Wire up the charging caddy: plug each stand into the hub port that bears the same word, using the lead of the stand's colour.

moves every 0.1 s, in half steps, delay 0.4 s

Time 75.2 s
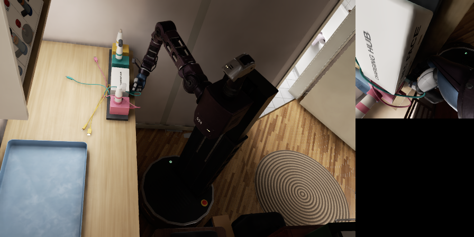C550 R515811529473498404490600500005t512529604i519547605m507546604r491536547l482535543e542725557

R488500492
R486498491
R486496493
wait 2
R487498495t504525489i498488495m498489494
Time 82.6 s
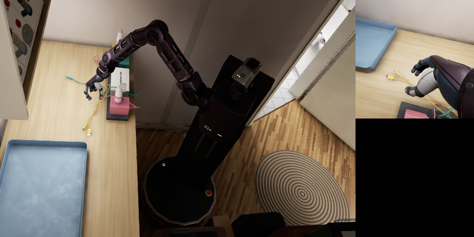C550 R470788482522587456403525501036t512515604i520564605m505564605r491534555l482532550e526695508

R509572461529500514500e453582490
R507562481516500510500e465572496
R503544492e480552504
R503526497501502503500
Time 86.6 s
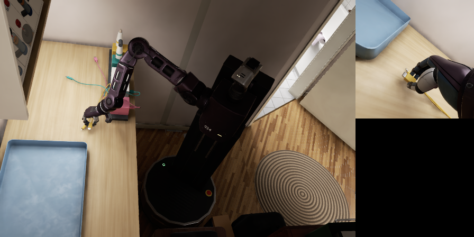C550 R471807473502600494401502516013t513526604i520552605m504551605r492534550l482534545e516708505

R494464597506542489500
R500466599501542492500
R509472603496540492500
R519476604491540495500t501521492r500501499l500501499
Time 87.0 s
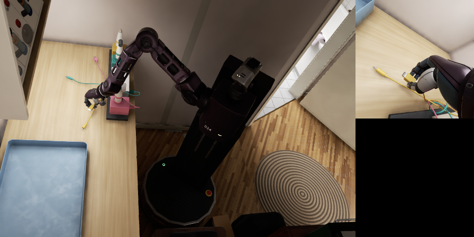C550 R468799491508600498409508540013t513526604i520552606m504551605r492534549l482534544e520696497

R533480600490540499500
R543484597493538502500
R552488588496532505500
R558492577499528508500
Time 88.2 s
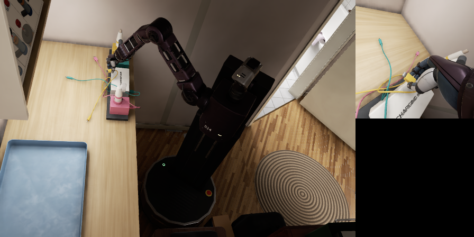C550 R485789542500599486453513587012t512526604i520552605m504551606r492535547l482536543e529689503

hold
hold
hold
hold
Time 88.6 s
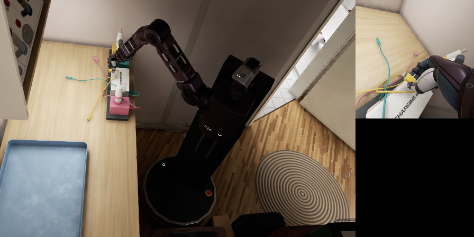C550 R485789542500599486453512587012t512526604i520552605m504551606r492535547l482536543e528689502

R528500505497504501500
R557502511496506505500e463514434
R573500515496508505500e458524431
R575500515499510504500e473522463
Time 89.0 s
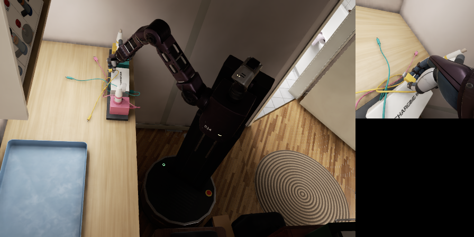C550 R485789542500599486453512587012t512526604i520552605m504551606r492535547l482536543e528689502

R579502517498508499500t500521492i498488496r500501500e485514488
R581504517499508496500
R579510510503510492500
R575518503505512491500
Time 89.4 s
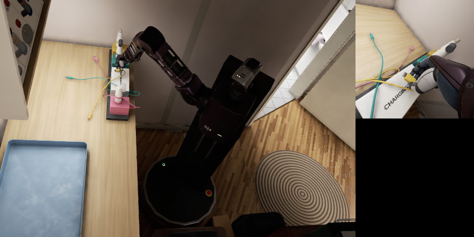C550 R500789546496599484458513590012t512526604i520552605m504551606r492536547l482536543e522692490

R561536494506516494500
R546554484507522498500
R533564478508526501500
R521560476512526502500
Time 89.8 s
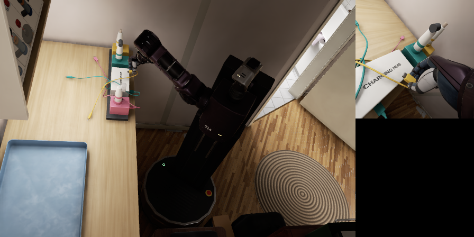C550 R515791548499599486465513593012t511526604i519551606m504551606r492536547l482536543e518697489

R508546477514522503500
R498530480513514506500e484534478
R496516486509508505500
R498506493
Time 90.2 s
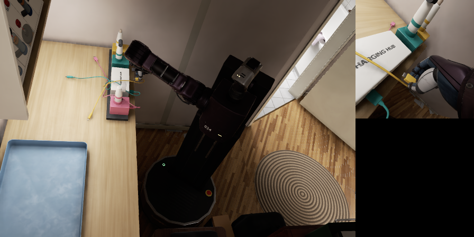C550 R522804545497600493482507598012t511526604i519551605m504551606r492536547l482536543e510711485

Rt504522492i499489496
hold
hold
hold
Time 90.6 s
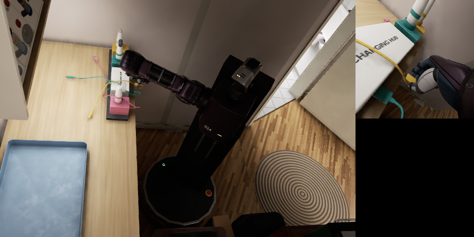C550 R522809542494600499489500599012t510526604i519551605m504551606r492536547l482536543e508716481

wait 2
R494500498499500502500
R488500498
R486500497
R487500495
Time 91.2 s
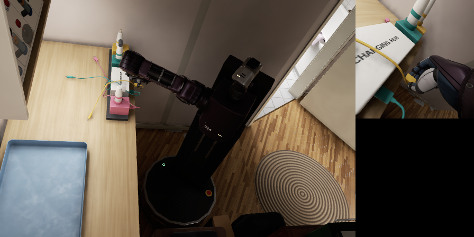C550 R521808542494600499489500599012t511526604i520551605m504551606r492536547l482536543e508716481

R487500495499498502500
R489498496
R492498497
R494498498
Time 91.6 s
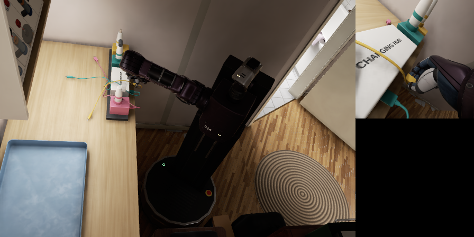C550 R518809542493600499489500599012t511526604i520551605m504551606r492536547l482536543e508715480

R497500497
R498500495
R499498497
R498496499
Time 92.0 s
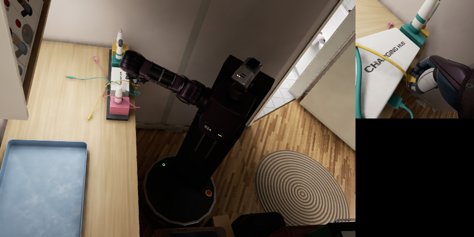C550 R516809542493600498488501599012t511526604i520551605m504551606r492536547l482536543e508714480

R497496501
R499498502
R499502502
hold
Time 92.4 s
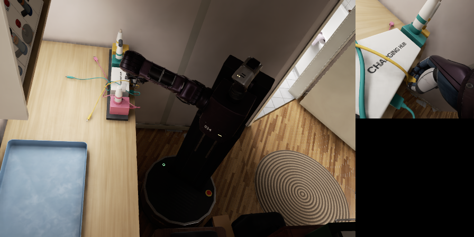C550 R516809541493600498488501599012t511526604i520551605m504551606r492536547l482536543e508714480

R499502497
R499500496
R498498495
R497498497
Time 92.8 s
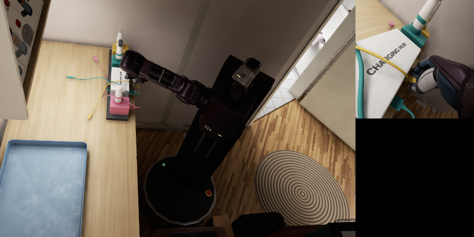C550 R515809542493600498488501599012t510526604i520550605m504551606r492536547l482536543e508714480

R494498498
R494498498
R495498496
R495500496
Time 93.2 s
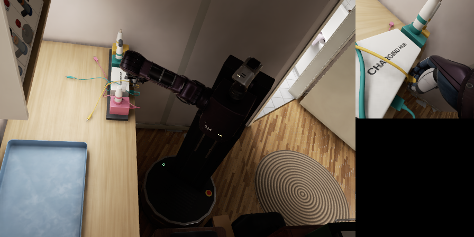C550 R515809542493600499488501599012t510526604i520550605m504551606r492536547l482536543e508714480

R495500496
hold
hold
R493500496t506525490i498487495m500486493
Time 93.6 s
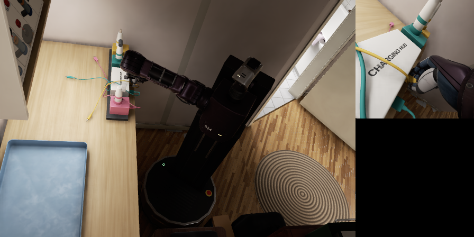C550 R515809542493600499488501599012t510526604i520550605m504551606r492536547l482536543e508714479

R492500493t506526489
R490500492
R488500492
R488502492m501485493
R487502489
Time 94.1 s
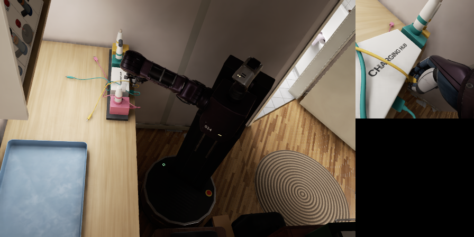C550 R515809542493600499488501599012t509526604i520550605m504551606r492536547l482536543e508714479

R485502488
hold
R485502488
hold
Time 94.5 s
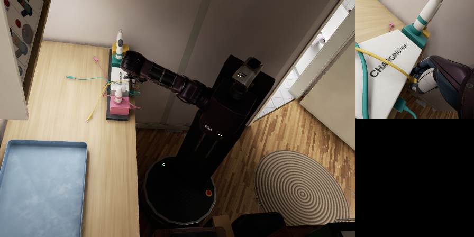C550 R514809542493600499489500599012t509527604i520551605m505552606r492536547l482536543e508714479

R485500488
R484500490
hold
R484502492
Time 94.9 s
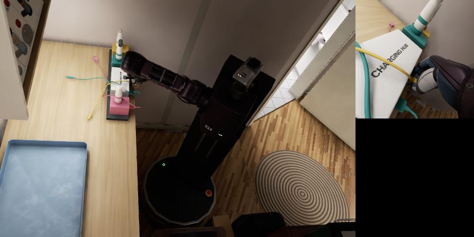C550 R514809541493600499489500599012t509527604i520551606m507552606r492536547l482536543e508715478

R482502490
R483504488
R483502488
hold
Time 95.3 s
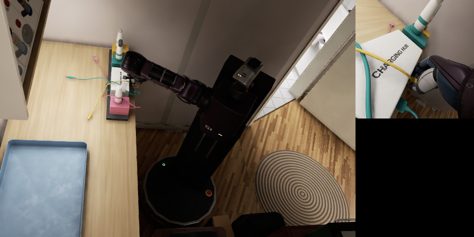C550 R514809541493600499489500599012t508527604i520551606m507552606r492536547l482536543e508714478

R487500489
R486500491
hold
R487502494
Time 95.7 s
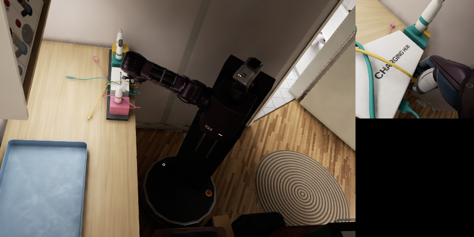C550 R513809541493600499489500599012t507527603i520551606m507552606r492536547l482536543e508714478

R488502492
hold
hold
hold
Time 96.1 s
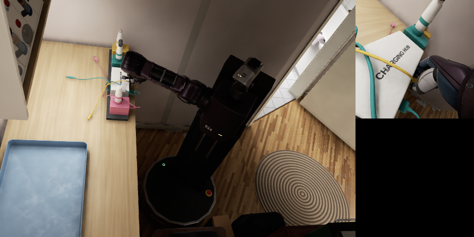C550 R513809541493600499489500599012t508527604i520551606m507552606r492536547l482536543e508714478

hold
hold
R487502489t507526489i498485494
R487502487
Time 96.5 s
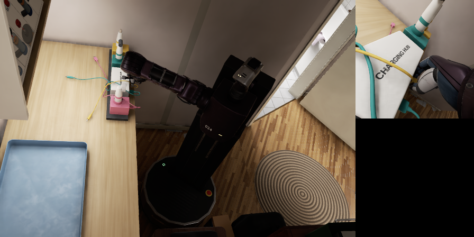C550 R513809541493600499489500599012t508527604i520551606m507552606r492536547l482536543e508714478

hold
R487500489
R486500491
R486502491
hold
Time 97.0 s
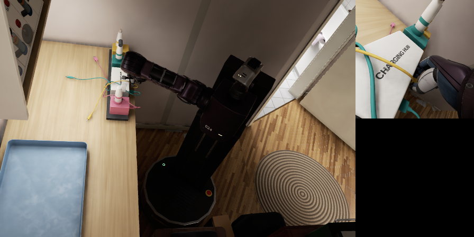C550 R513809541493600499489500599012t508527604i521551606m507552606r492536547l482536543e508714477

R487504489
hold
R487502489
hold
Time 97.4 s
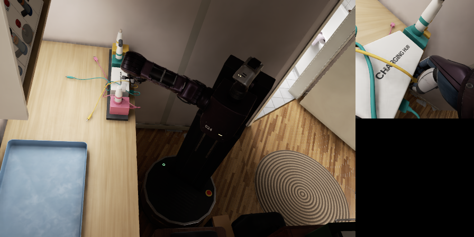C550 R513809541493600499489500599012t508527604i521551606m507552606r492536547l482536543e508714478

hold
hold
R494500494t507525490i497486495
R501500498t507524491m498485493
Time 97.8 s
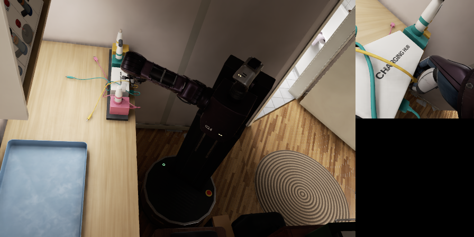C550 R513809541493600499490500599012t508527604i521551606m507552606r492536547l482536543e508714477

R501500498t506517494i498491496m498490495r500499501l501499502
R499500496500498500500t504504499i499500499m499500498r500498505
Rt503494500i499507499m500506499r500499505l501498506
Rt503493501i500507500m499507500r500499503l500499503
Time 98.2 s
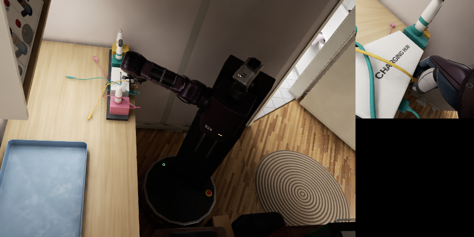C550 R513809541493600499489500599012t509527604i521551606m507552606r492536547l482536543e508714478

Rt503493501i500506500m499506500r500500502
Rt503494500m499503500l500500501
Rt503496500r500500502
Rm500499500
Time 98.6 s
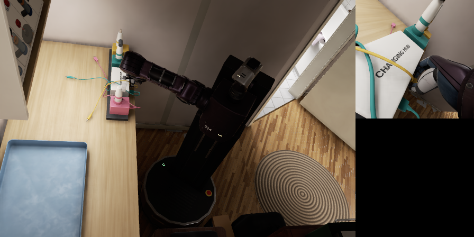C550 R513809541493600499488500599021t511523604i520557605m506557605r492535552l482534547e508714478

Rr500500502l500500501
R504494499t502495500i500503500m500503500l500500501
R518474504m500504500r500499501
R530450512497498503500t501495500
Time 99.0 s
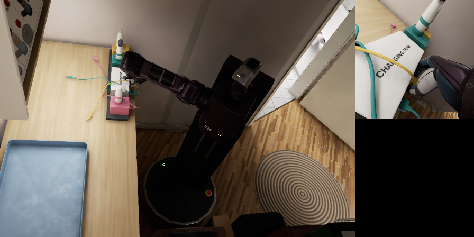C550 R513809541493600499488500599029t513518604i520560605m505559605r492534554l482534548e508714478

R530430529489490509500t499499500l500499501e541422560
R520424545483482513500t498502500e562406589
R489436545481472517500e569420587
R452448534483464519500e565440575
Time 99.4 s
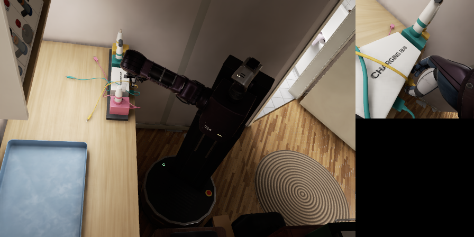C550 R516804542492600498487501599036t514513604i520563605m505562605r492534555l482534549e510709480

R423460514487462519500t500501500
R408472496490462516500
R403482475490466509500
R406486461492472504500
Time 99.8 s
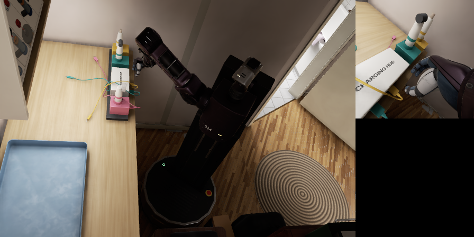C550 R513790550482597482467512594035t513515604i520563605m505563605r492533555l482533550e524692498

R412492449494478500500
R416498437492480497500
R424504427493482496500e486510491
R434508422496482494500
